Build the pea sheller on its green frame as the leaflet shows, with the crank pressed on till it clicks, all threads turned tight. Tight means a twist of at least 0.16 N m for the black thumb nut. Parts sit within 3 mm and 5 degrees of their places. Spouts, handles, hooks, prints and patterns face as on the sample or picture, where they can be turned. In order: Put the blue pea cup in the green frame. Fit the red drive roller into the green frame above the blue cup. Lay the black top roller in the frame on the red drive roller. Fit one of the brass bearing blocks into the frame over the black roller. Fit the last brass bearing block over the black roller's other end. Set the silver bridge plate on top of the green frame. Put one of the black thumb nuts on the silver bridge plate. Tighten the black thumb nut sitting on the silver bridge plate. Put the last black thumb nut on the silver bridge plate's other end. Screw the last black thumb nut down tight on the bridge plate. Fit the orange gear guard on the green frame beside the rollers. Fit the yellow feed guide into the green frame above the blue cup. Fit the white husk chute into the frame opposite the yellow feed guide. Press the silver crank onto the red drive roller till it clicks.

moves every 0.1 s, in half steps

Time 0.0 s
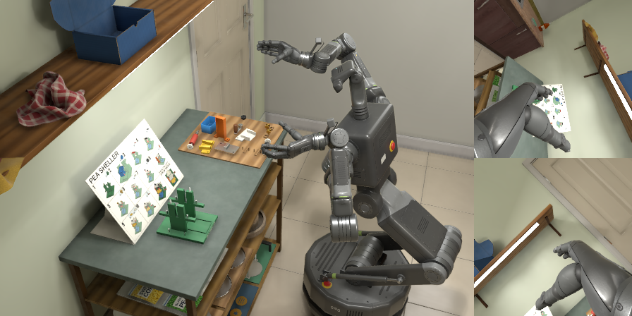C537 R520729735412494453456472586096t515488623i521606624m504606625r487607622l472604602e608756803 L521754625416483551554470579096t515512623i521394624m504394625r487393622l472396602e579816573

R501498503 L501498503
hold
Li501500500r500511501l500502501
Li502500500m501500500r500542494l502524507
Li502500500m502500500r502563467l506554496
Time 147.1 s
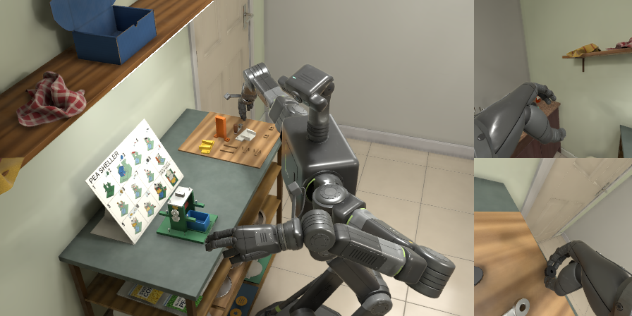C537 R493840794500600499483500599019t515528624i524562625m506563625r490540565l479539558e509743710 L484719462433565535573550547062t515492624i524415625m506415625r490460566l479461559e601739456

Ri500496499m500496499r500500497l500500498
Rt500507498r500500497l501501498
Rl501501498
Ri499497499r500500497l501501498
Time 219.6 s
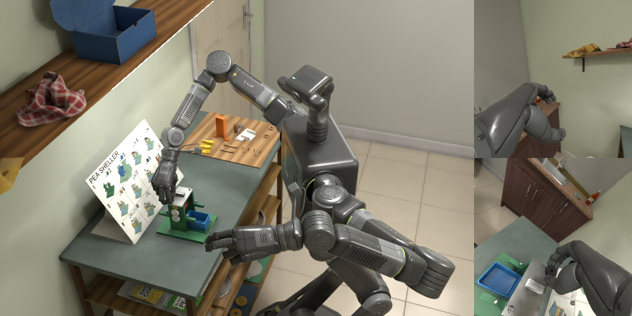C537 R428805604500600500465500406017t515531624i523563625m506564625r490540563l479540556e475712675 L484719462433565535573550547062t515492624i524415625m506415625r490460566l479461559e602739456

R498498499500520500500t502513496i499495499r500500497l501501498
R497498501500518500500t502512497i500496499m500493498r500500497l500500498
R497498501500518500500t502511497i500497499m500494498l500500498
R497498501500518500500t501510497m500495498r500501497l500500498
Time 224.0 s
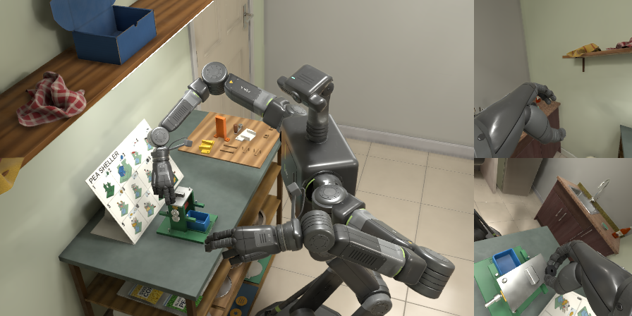C537 R428805604500600500516500401017t516532624i523563624m506564624r490541562l479540556e471725677 L483719462433565535573550547062t515492624i524415625m506415625r490460566l479461559e602739456

R498498499499506502500t499510496i500497499m500496498r500500497l500500498
R498498499500520500500t499508498i500498500m500497499l500500498
R498498499500544500500t499507498i500499500m500498499r500501497l500500498e516468508
R498500499500572500500t499510497i500498499m500496498l500501498
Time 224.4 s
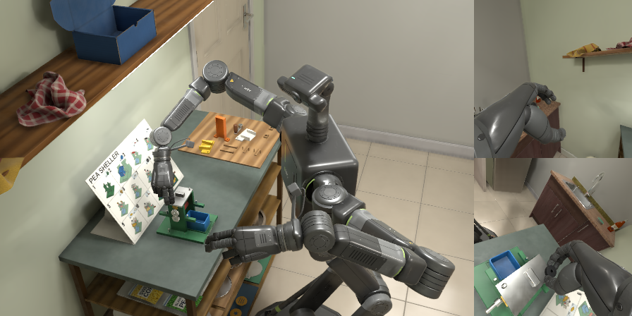C537 R428805604500600500507500400018t516530624i523563625m506564625r490540559l479540553e472723677 L483719462433565535573550547062t515492624i524415625m506415625r490460566l479461559e602739456

R500500500499582502500m500496499r499501498
R498498499499560502500t500512497i499496499m500494499r499501498l500501499
R497498501500536500500t501515496i499495499m500493498
R496500501500522500500t502514496r500501499l500501499
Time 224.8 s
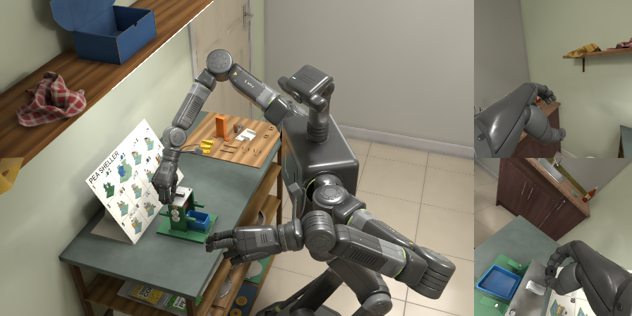C537 R428805603500600500461500408018t514531624i523562624m506564625r490542556l478541551e476711674 L484719462433565535573550547062t515492624i524415625m506415625r490460566l479461559e602739456

R497500501500518500500t502512497i500497500m500494498r500501499
R497500501500518500500t501508498i500499500m500496499
R497500501500518500500t501506499m500497499
R497500503502518501500t501505499i499500500m500497499r500500501l500500501e503474473
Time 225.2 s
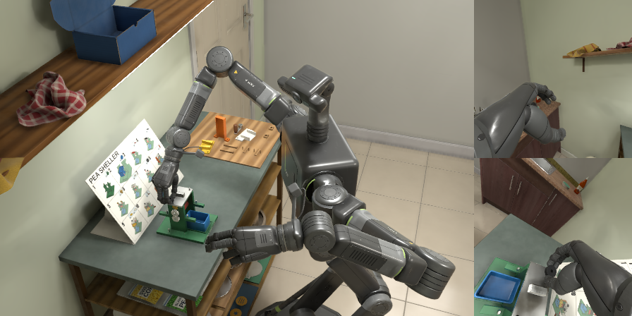C537 R428805603500600500450500414018t515530624i524563625m507564625r490543556l478542551e476705670 L484719462433565535573550547062t515492624i524415625m506415625r490460566l479461559e602739456

R497500503502518501500t501504499i500501500m500498499r500500502l501499502e503484484
R497500503500518500500r500499503e502492494
R497500503500518500500t500504499l501499502e501496498
R497500501501520498500r500499502l500499502e501498498
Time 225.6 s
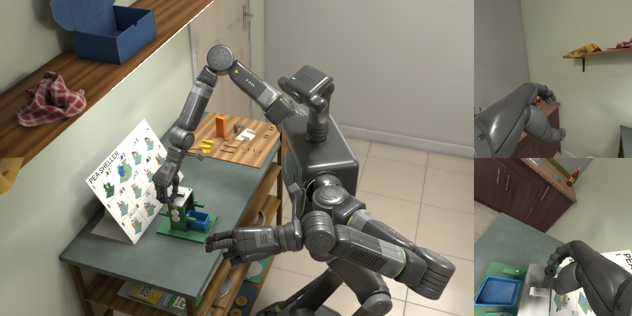C537 R428804604500600500440500420020t516530624i524564625m507565625r490542559l479541553e477703668 L484719462433565535573550547062t515492624i524415625m506415625r490460566l479461559e602739456

R499500502501520498500t500505499i499498500m499496499e501498498
R500502500501526498500t501506499e500520525
R499500502500544500500r500501499l500501499
R497500503499560502500
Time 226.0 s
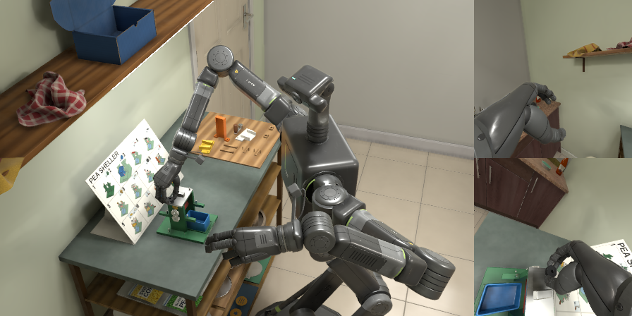C537 R429805603501600501429501429019t515530624i523563625m506565625r490541560l478540554e476707672 L484719462433565535573550547062t515492624i524415625m506415625r490460566l479461559e602739456

R496498505499566502500t502504499m500497499
R497500503499576502500t501503499i500499499l501500500
R496500501500592500500t500502499m500498499r500500501l501499501
R497500501499586502500t499501500i500499500m500499500
